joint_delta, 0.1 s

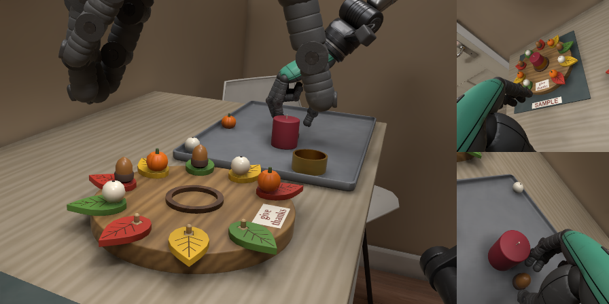R joints 44 121 -70 138 57 -20 41, 336 -385 46, 0 0 -100, 99 11 0, 32, tips 15 23 125, 24 70 125, 7 70 125, -10 40 66, -21 39 60. L joints 58 78 -29 132 71 -87 47, 440 269 232, 0 0 -100, -100 0 0, 96, tips 15 12 123, 21 -106 124, 4 -106 125, -13 -107 122, -28 -104 102. Torso joints 235. Base. Camera 416 530 282, 4 -95 -32, -100 -7 6

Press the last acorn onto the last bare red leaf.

R516477469491451495528493t500505500i500497500m500496500r500500500l501500500 B500500500
